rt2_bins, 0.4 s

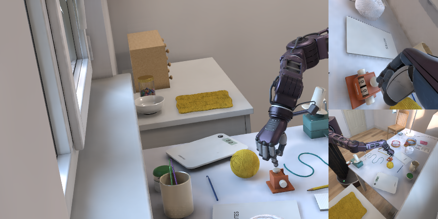R 686 -230 71, 0 0 -100, 99 -11 0, 0, tips 18 37 67, 15 41 104, 5 37 62, -8 34 56, -19 32 50. Camera 1828 425 705, -70 -63 -33, -63 77 -12

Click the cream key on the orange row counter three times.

0 128 128 127 128 128 128 255 128 128 128 127 130 129 128 128 128 128 128 128 128 128 128
